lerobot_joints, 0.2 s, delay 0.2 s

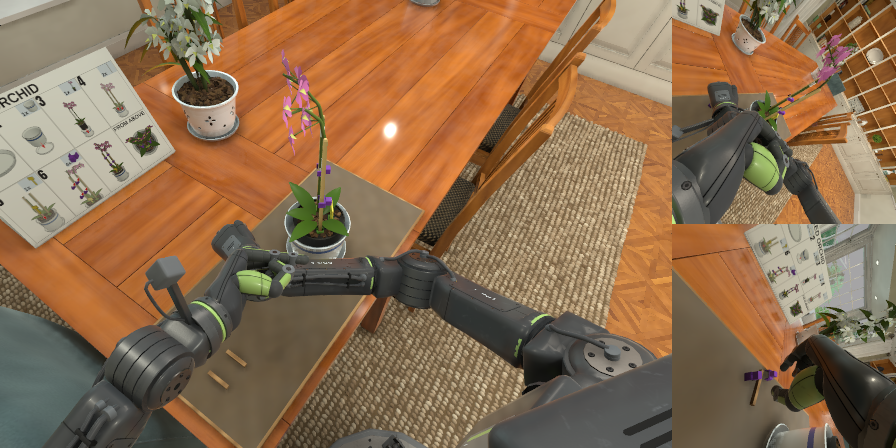R joints 60 5 -64 78 1 -83 36, 632 -27 854, 31 -42 -85, 94 26 22, 14, tips 15 26 124, 15 67 125, 6 43 74, -10 40 66, -22 39 59. L joints 87 51 -75 122 97 -32 99, 405 -21 1107, -32 -93 -16, -90 25 34, 0, tips 21 -44 80, 18 -48 125, 6 -44 74, -10 -40 66, -22 -38 60. Torso joints 339. Base. Camera 175 143 1573, 43 -42 -80, -63 -77 7
{"right_j1.pos": 59.5, "right_j2.pos": 5.5, "right_j3.pos": -64.1, "right_j4.pos": 77.6, "right_j5.pos": 0.8, "right_j6.pos": -83.2, "right_j7.pos": 36.1, "right_grip.pos": 14, "right_thumb_x.pos": 14.7, "right_thumb_y.pos": 26.4, "right_thumb_z.pos": 124.1, "right_index_x.pos": 15.2, "right_index_y.pos": 66.9, "right_index_z.pos": 124.9, "right_middle_x.pos": 6.4, "right_middle_y.pos": 43.4, "right_middle_z.pos": 74.1, "right_ring_x.pos": -9.9, "right_ring_y.pos": 40.1, "right_ring_z.pos": 65.9, "right_little_x.pos": -21.7, "right_little_y.pos": 39.2, "right_little_z.pos": 59.3, "left_j1.pos": 86.8, "left_j2.pos": 50.9, "left_j3.pos": -74.6, "left_j4.pos": 121.8, "left_j5.pos": 96.7, "left_j6.pos": -31.8, "left_j7.pos": 99.1, "left_grip.pos": 0, "left_thumb_x.pos": 20.6, "left_thumb_y.pos": -44.5, "left_thumb_z.pos": 80.4, "left_index_x.pos": 17.6, "left_index_y.pos": -47.9, "left_index_z.pos": 124.6, "left_middle_x.pos": 6.0, "left_middle_y.pos": -43.9, "left_middle_z.pos": 74.3, "left_ring_x.pos": -9.8, "left_ring_y.pos": -39.9, "left_ring_z.pos": 65.9, "left_little_x.pos": -22.5, "left_little_y.pos": -38.5, "left_little_z.pos": 60.0, "t1.pos": 339.3, "forward.pos": 0.0, "left.pos": 0.0, "turn_left.pos": 0.0}

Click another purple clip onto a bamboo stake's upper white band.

{"right_j1.pos": 65.9, "right_j2.pos": 4.0, "right_j3.pos": -64.6, "right_j4.pos": 63.5, "right_j5.pos": 15.3, "right_j6.pos": -70.6, "right_j7.pos": 12.3, "right_grip.pos": 15, "right_thumb_x.pos": 14.6, "right_thumb_y.pos": 26.5, "right_thumb_z.pos": 124.1, "right_index_x.pos": 15.2, "right_index_y.pos": 66.6, "right_index_z.pos": 124.8, "right_middle_x.pos": 6.2, "right_middle_y.pos": 43.6, "right_middle_z.pos": 73.8, "right_ring_x.pos": -10.0, "right_ring_y.pos": 40.1, "right_ring_z.pos": 66.1, "right_little_x.pos": -21.5, "right_little_y.pos": 39.2, "right_little_z.pos": 59.4, "left_j1.pos": 87.4, "left_j2.pos": 51.0, "left_j3.pos": -75.2, "left_j4.pos": 121.8, "left_j5.pos": 97.0, "left_j6.pos": -31.5, "left_j7.pos": 99.0, "left_grip.pos": 0, "left_thumb_x.pos": 20.6, "left_thumb_y.pos": -44.6, "left_thumb_z.pos": 80.4, "left_index_x.pos": 17.1, "left_index_y.pos": -47.3, "left_index_z.pos": 124.7, "left_middle_x.pos": 6.0, "left_middle_y.pos": -43.9, "left_middle_z.pos": 74.2, "left_ring_x.pos": -9.9, "left_ring_y.pos": -39.9, "left_ring_z.pos": 65.8, "left_little_x.pos": -22.3, "left_little_y.pos": -38.0, "left_little_z.pos": 60.7, "t1.pos": 339.1, "forward.pos": 0.1, "left.pos": -0.2, "turn_left.pos": 0.0}
